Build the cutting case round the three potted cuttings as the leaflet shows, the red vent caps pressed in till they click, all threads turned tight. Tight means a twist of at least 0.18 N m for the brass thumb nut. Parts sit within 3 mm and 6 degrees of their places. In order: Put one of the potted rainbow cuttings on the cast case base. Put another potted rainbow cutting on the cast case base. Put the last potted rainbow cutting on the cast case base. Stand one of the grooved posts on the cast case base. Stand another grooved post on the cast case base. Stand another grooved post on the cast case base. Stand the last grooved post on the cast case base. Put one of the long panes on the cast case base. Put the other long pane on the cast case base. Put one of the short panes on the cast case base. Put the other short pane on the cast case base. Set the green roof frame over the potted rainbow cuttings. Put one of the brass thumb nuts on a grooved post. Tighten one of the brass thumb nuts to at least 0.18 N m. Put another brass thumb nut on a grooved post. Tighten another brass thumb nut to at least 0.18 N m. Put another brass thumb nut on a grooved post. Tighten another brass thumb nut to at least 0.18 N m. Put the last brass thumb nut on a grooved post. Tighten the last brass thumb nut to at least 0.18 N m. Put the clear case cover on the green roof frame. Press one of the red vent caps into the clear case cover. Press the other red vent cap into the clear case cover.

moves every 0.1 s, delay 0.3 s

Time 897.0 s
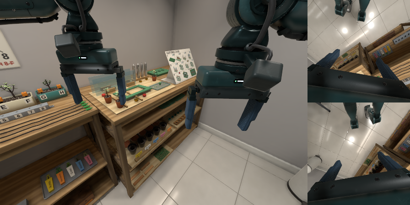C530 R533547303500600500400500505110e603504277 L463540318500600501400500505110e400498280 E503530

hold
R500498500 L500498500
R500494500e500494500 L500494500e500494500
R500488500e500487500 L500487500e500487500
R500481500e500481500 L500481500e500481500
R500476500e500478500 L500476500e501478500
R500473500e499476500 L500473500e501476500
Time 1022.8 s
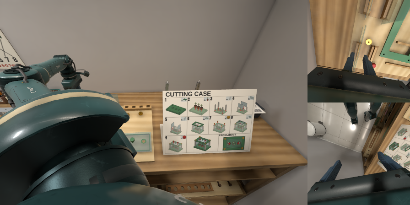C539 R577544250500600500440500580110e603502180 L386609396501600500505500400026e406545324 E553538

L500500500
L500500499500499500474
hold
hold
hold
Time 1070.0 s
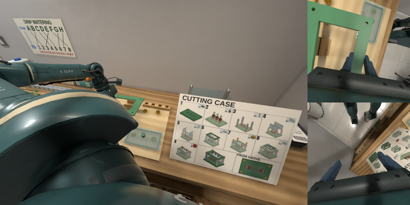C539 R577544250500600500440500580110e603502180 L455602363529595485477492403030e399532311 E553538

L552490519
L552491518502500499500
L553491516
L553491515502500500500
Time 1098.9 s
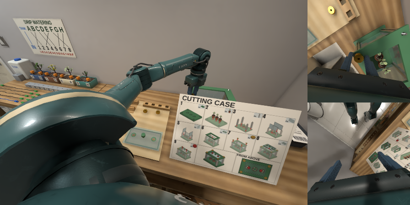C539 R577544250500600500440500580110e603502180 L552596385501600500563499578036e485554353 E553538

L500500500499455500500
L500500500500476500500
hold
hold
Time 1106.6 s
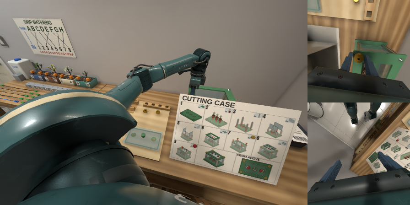C539 R577544250500600500440500580110e603502180 L552596385501600500518500598035e485555352 E553538

hold
L500500500500500500465
hold
hold
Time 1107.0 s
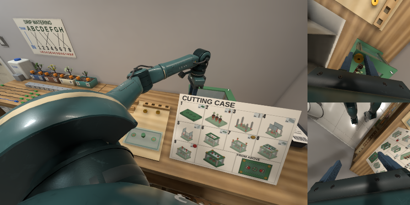C539 R577544250500600500440500580110e603502180 L552596385501600500497500600035e485556352 E553538

hold
L500500500500513500500
L500500500500534500500
L500500500500550500500
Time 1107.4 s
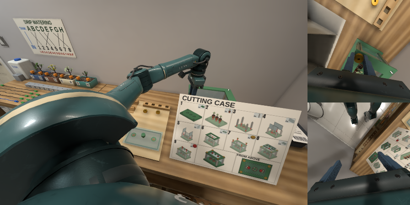C539 R577544250500600500440500580110e603502180 L552596385501600500498500600025e485556352 E553538

L500500500500556500500
L500500500500557500500
L500500500500557500500
L500500500500557500500
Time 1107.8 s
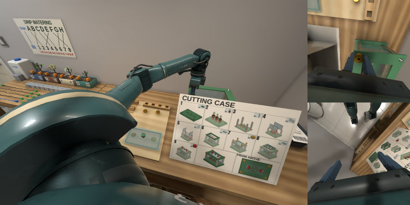C539 R577544250500600500440500580110e603502180 L552596385501600500555499584025e485555353 E553538

L500500500500557500500
L500500500500557500500
L500500500500558500500
L500500500500558499500
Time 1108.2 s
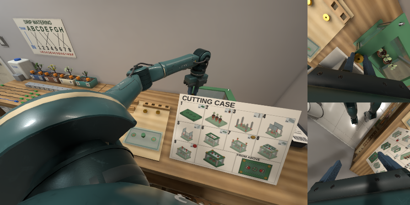C539 R577544250500600500440500580110e603502180 L552596385501600500598499517025e485553353 E553538

L500500500500557499500
L500500500501557499500
L500500500501557500500
L500500500500557500500
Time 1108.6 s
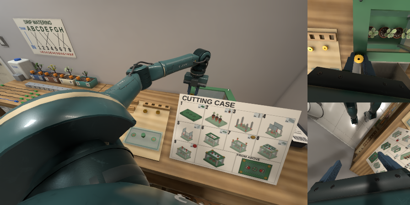C539 R577544250500600500440500580110e603502180 L552596385501600500573499432025e484552353 E553538

L500500500500557500500
L500500500500557500500
L500500500500557500500
L500500500500557500500
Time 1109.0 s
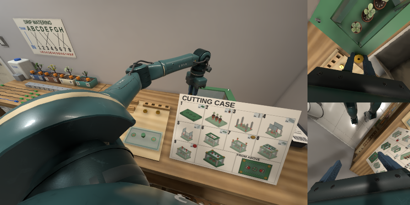C539 R577544250500600500440500580110e603502180 L552596385501600500511500401025e484551353 E553538

L500500500500558500500
L500500500500558500500
L500500500500557500500
L500500500500557500500
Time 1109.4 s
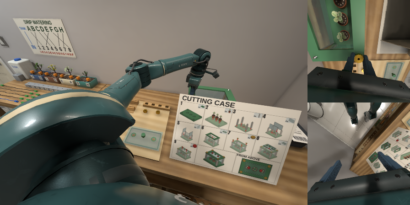C539 R577544250500600500440500580110e603502180 L552596385501600500435501424025e484551353 E553538

L500500500500557500500
L500500500500557500500
L500500500500557500500
L500500500500557500500
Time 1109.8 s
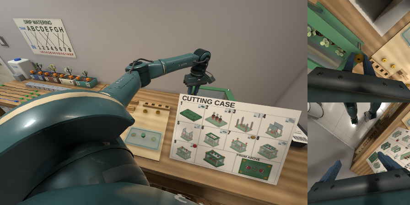C539 R577544250500600500440500580110e603502180 L552596385501600500400501495025e484550353 E553538

L500500500500557500500
L500500500500545500500
L500500500500524500500
hold
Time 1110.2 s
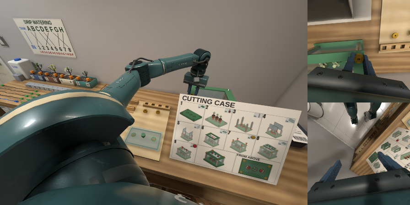C539 R577544250500600500440500580110e603502180 L552597385501600500428501569025e484549354 E553538

hold
hold
L500500500500500500510
hold
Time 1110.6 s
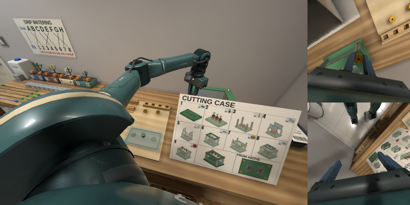C539 R577544250500600500440500580110e603502180 L552597385501600500444500583025e484549354 E553538

hold
hold
L500500500500487500500
L500500500500466500500
L500500500500450500500
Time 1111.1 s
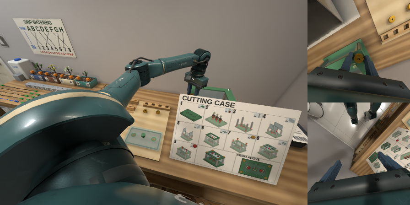C539 R577544250500600500440500580110e603502180 L552597385501600500444500583035e484549354 E553538

L500500500499444500500
L500500500499443500500
L500500500500443500500
L500500500500443500500
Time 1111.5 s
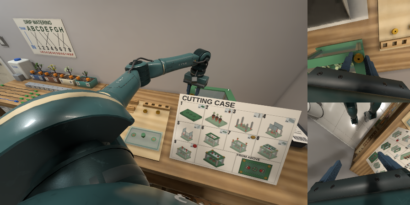C539 R577544250500600500440500580110e603502180 L552596385501600500411501545035e484549353 E553538

L500500500500442500500
L500501500500442500500
L500501500500443500500
L500500500500443500500
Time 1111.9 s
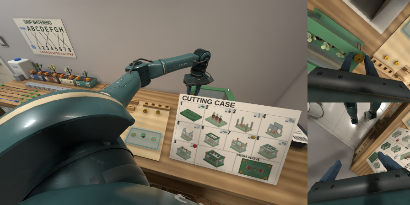C539 R577544250500600500440500580110e603502180 L552596385501600500406501466035e484550353 E553538

L500499500500443500500
L500500500500443500500
L500500500500443500500
L500500500500443500500
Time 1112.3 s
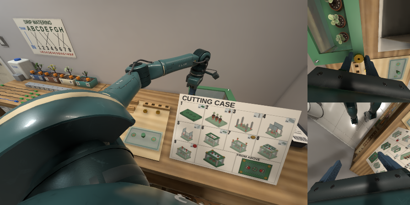C539 R577544250500600500440500580110e603502180 L552597385501600500461501408035e484551353 E553538

L500500500499443500500
L500501500499443500500
L500500500500443500500
L500500500500443500500
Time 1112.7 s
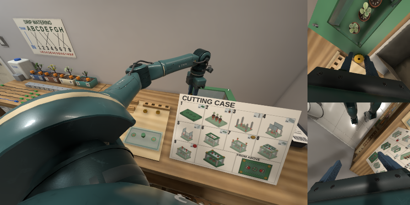C539 R577544250500600500440500580110e603502180 L552596385501600500540500408035e484552353 E553538

L500500500500443500500
L500500500500443500500
L500500499500443500500
L500500500500443501500
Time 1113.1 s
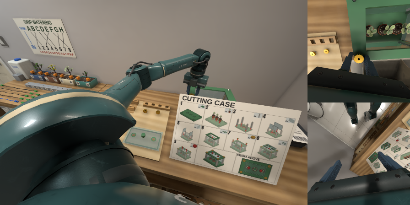C539 R577544250500600500440500580110e603502180 L552597386501600500594499467035e484553353 E553538

L500500500499443501500
L500500500499443500500
L500500500500443500500
L500500500500443500500
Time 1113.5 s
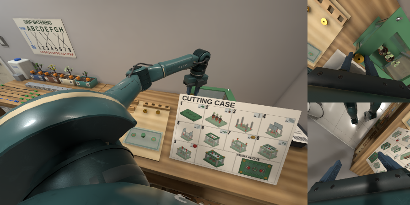C539 R577544250500600500440500580110e603502180 L552596386501600500589499546035e485554353 E553538

L500500500500443500500
L500501500500455500500
L500500500500476500500
hold
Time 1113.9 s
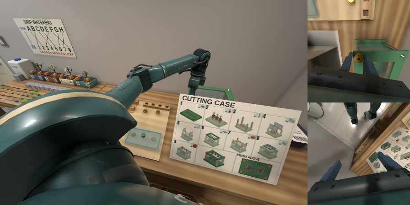C539 R577544250500600500440500580110e603502180 L552597385501600500528500596035e485556352 E553538

hold
L500500500500501500465
hold
hold
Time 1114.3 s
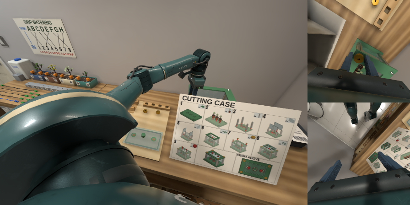C539 R577544250500600500440500580110e603502180 L552597385501600500497500600035e485556352 E553538

hold
hold
hold
L500500500500512500500
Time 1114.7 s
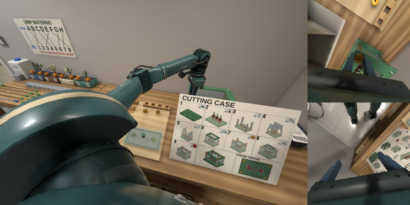C539 R577544250500600500440500580110e603502180 L552597385501600500497500600025e485556352 E553538

L500500500500532500500
L500500500500548500500
L500500500500554500500
L500500500500555500500
L500500500500555500500
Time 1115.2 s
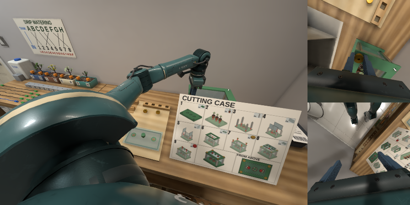C539 R577544250500600500440500580110e603502180 L552597385501600500535499594025e485555352 E553538

L500500500500555500500
L500500500500555500500
L500500500500555500500
L500500500500555499500
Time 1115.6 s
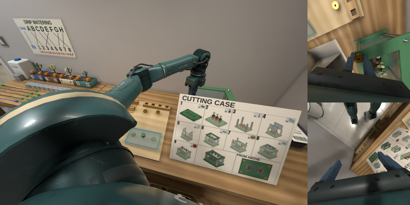C539 R577544250500600500440500580110e603502180 L552597385501600500587499550025e485554353 E553538

L500500500500555499500
L500500500500555499500
L500500500501554500500
L500500500501554500500
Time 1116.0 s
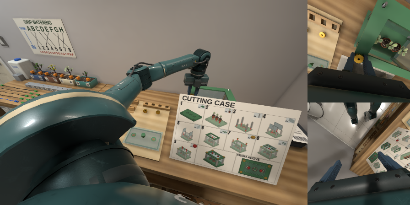C539 R577544250500600500440500580110e603502180 L552597385501600500594499465025e484553353 E553538

L500500500500555500500
L500500500500555500500
L500500500500555500500
L500500500500555499500
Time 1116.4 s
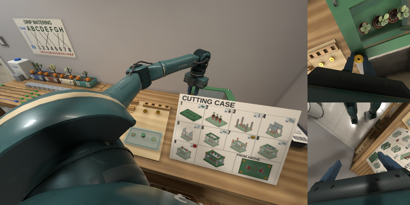C539 R577544250500600500440500580110e603502180 L552597385501600500551500414025e484552353 E553538

L500500500500555500500
L500500500500555500500
L500500500500555500500
L500500500500555500500
